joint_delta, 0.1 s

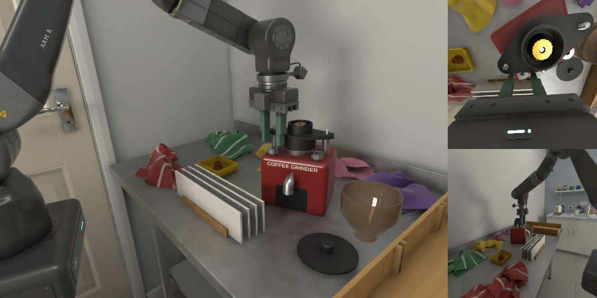R joints -5 44 72 0 64 -12, 629 -10 178, 0 1 -100, 29 -96 0, 35. Torso joints 460. Base. Camera 306 -564 396, 31 88 -35, 93 -36 -7

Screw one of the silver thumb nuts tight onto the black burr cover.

R500502501500498499500 B500500500
